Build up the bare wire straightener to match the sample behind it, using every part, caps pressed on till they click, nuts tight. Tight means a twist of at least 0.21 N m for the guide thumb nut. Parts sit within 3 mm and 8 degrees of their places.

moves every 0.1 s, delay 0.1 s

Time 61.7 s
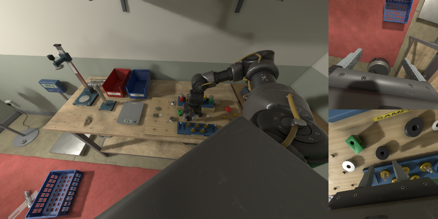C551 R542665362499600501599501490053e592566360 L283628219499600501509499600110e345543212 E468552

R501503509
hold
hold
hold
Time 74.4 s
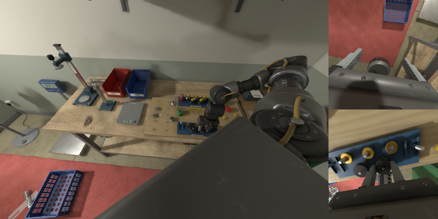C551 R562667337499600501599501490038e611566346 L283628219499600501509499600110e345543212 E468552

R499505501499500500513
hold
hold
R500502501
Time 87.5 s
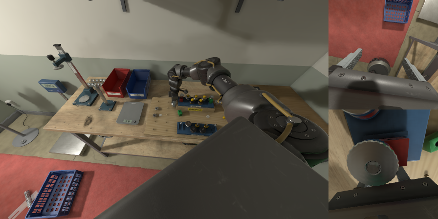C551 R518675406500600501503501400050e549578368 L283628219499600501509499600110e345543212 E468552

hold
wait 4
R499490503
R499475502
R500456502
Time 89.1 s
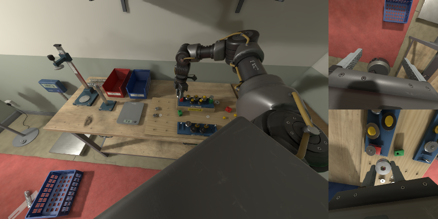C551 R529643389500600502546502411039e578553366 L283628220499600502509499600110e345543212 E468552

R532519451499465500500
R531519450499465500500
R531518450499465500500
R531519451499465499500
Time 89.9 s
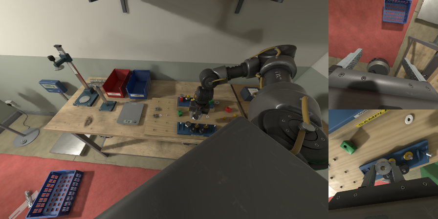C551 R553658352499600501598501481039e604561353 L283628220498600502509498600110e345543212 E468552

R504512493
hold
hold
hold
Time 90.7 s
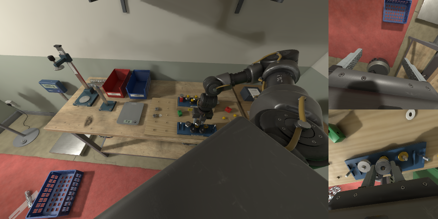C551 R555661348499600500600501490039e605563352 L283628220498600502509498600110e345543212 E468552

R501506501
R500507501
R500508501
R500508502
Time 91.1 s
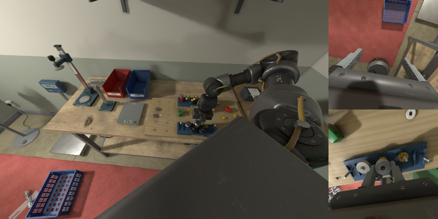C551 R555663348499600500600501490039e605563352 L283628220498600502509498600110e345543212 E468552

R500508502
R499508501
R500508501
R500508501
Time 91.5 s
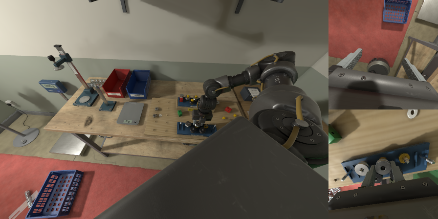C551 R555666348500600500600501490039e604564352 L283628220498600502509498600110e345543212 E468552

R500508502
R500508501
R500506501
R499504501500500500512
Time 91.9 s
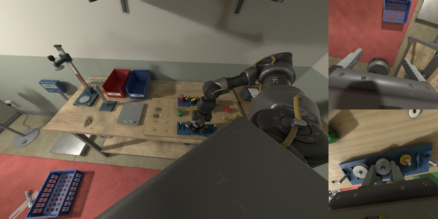C551 R555669348500600500600501490039e603566353 L283628220498600502509498600110e345543212 E468552

hold
hold
hold
hold
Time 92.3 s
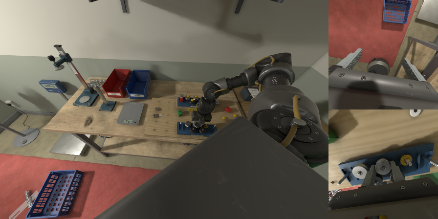C551 R555669348499600500600501490039e603566353 L283628220498600502509498600110e345543212 E468552

hold
hold
hold
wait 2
R500491502
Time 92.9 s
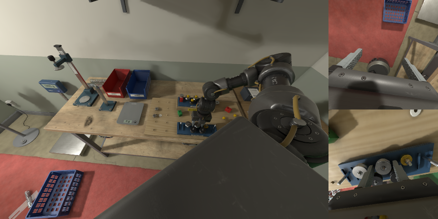C551 R555669348499600500600501490051e603566353 L283628220498600502509498600110e345543212 E468552

R501478503
R506463508500501500500
R512457513500502499503
R520458523500506499500
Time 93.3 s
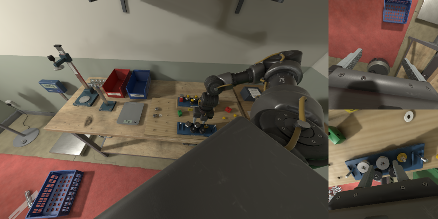C551 R557656350499600501599501489053e609561349 L283628220498600502509498600110e345543212 E468552

R527464531499510499500
R533473538499512500500
R536480541499513500500
R537485543500513500500
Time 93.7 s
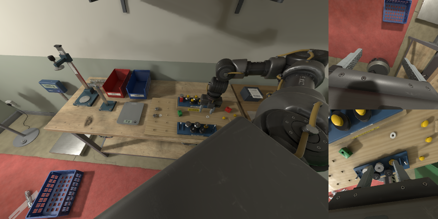C551 R569644363499600500597501475054e617557341 L283628220498600502509498600110e345543212 E468552

R537488543500513499500
R538492543500513499500
R538495544500512499500
R539499544500512499500
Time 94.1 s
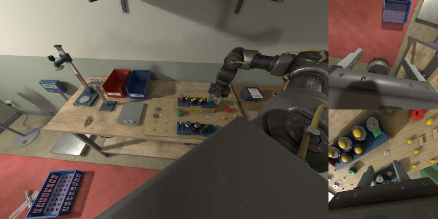C551 R582640377499600500592501461054e619557340 L283628220498600502509498600110e345543212 E468552

R539503545500512499500
R538511544500513500500
R537518543501513500500e496498504 Le502489480
R533529539501513499500e493501508
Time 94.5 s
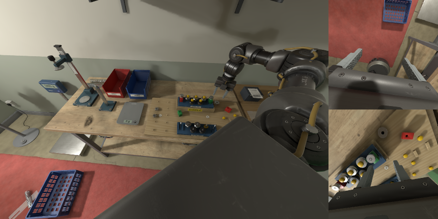C551 R597641393499600500584501446054e616557343 L283628220498600502509498600110e345543212 E468552

R528538534501512499500 L496504499
R521548526500510499500
R516551519500508499500
R509547512501505499500
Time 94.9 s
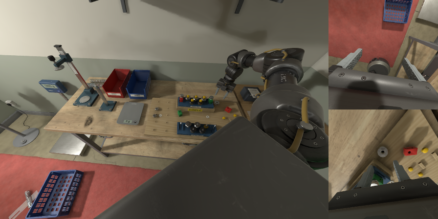C551 R607656404499600500575501434054e606561352 L283629220499600501509499600110e345543212 E468552

R505538507
R502522504
R501510503
hold
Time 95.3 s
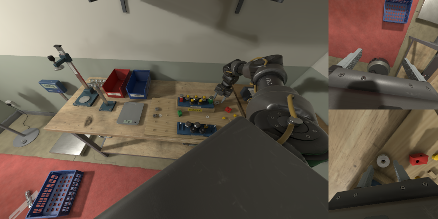C551 R608667405500600501573501432054e599569355 L283628219499600501509499600110e345543212 E468552

hold
hold
R501512503
R501519503
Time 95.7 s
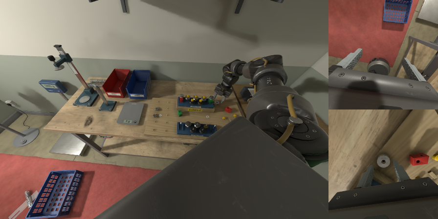C551 R608667406500600501573501432054e600569355 L283629219499600501509499600110e345543212 E468552

R501522503
R501519503
R500516503
R501512503
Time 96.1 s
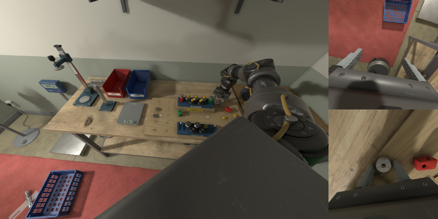C551 R608675406500600501573501432054e597573356 L283629219499600501509499600110e345543212 E468552

R501508503
hold
hold
R501503503499500500474
hold
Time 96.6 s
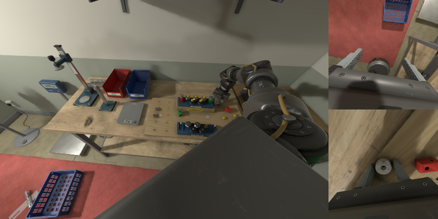C551 R608676406500600501573501432054e596575356 L283629220499600501509499600110e345543212 E468552

hold
hold
hold
hold
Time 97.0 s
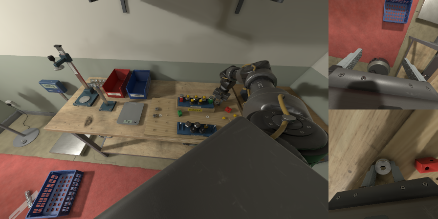C551 R608676406500600501573501432038e595575356 L283629219499600501509499600110e345543212 E468552

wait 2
R501491503
R501477502
R499461500
R496452495
R492447490500497500500
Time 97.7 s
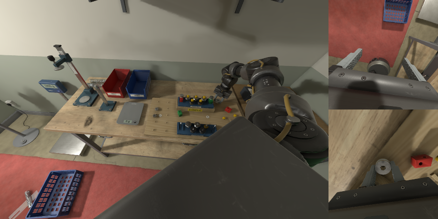C551 R608669405500600501573500432038e599569355 L283628219499600501509499600110e345543212 E468552

R488449483499493500500
R482456475499489500500
R478464468499487500500
R474475461499486500500
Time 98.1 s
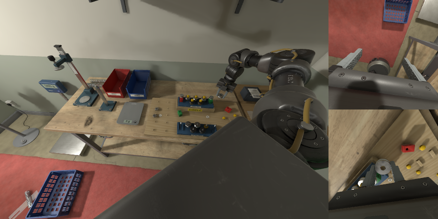C551 R604649399500600501578501438038e611559347 L283629220499600501509499600110e345543212 E468552

R471484457499486500500
R469494454499486500500
R469501453499486501500
R468507453499486501500
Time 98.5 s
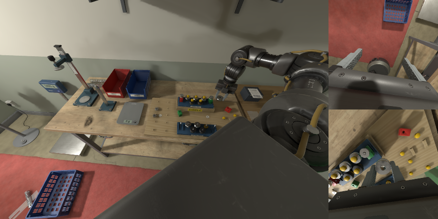C551 R592641380501600501589500455038e622558336 L283628220499600501509499600110e345543212 E468552

R468511453499486501500
R469514454499486500500
R469518454499486500500
R471525457499486500500
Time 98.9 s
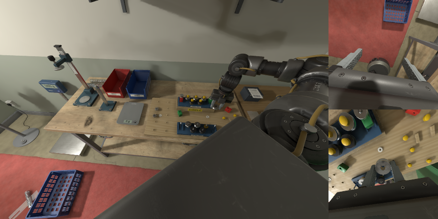C551 R581644364500600501596500470038e624558334 L283628220499600501509499600110e345543212 E468552

R473531461499486501500
R480536472499489501500
R488536483499493501500
R495527493
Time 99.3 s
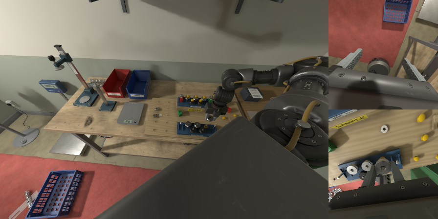C551 R572655349500600501599500488038e621561337 L283629220499600501509499600110e345543212 E468552

R498515498
R499506501
hold
hold
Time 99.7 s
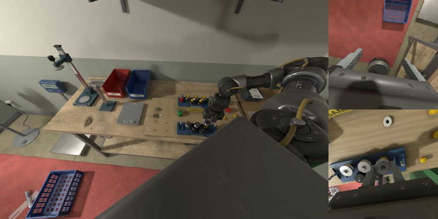C551 R570662347499600500600501490038e619562339 L283628219499600501509499600110e345543212 E468552

hold
hold
R500502501
R500503500
R500505499
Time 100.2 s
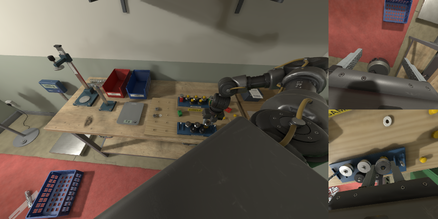C551 R570662347499600500600501490038e619562339 L283628219499600501509499600110e345543212 E468552

R500507500
R500508501
R500508501
R499507501
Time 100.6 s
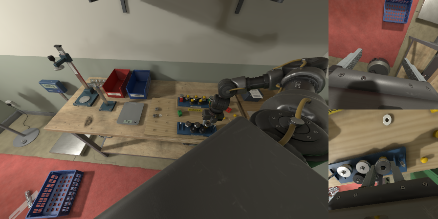C551 R571664346500600500600500490038e618563340 L283629220499600501509499600110e345543212 E468552

R499507501
R500507501
R499508501
R499508501
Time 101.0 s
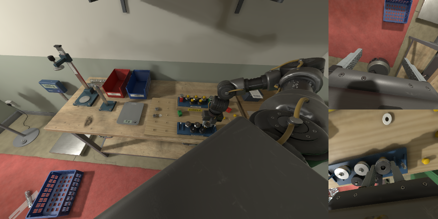C551 R571666346500600500600501490038e618564340 L283628220499600501509499600110e345543212 E468552

R499508501
R499507501
R499505501
R499504501500500500513
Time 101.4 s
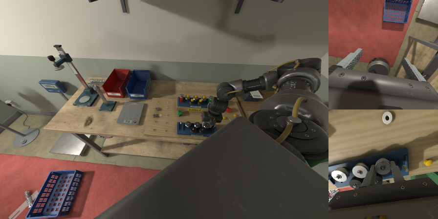C551 R571669346500600500600500490038e617565341 L283628219499600501509499600110e345543212 E468552

hold
hold
hold
hold
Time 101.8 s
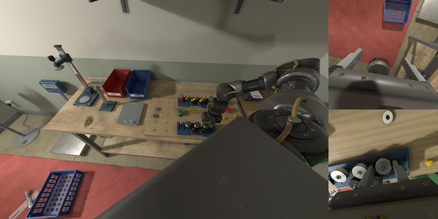C551 R570669346499600500600501490051e617565341 L283629220499600501509499600110e345543212 E468552

hold
hold
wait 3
R500489501
R501475500
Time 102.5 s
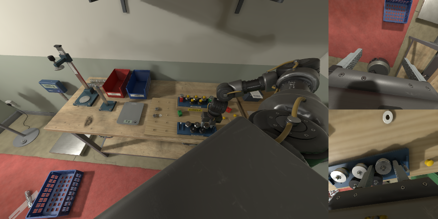C551 R571669346500600500600500490051e617564341 L283629220499600501509499600110e345543212 E468552

R506460499
R513456496500500500483
R529471491
R545494485
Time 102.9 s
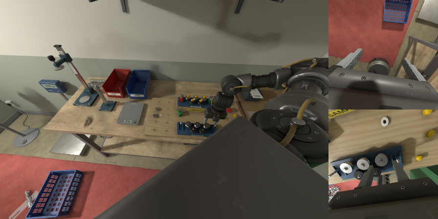C551 R574654345499600501600501490049e626560331 L283629220499600501509499600110e345543212 E468552

R555509482e542493427 Le501488479
R556513482e537493424
R550519483e529494431
R543525485e521496445 Le501489481
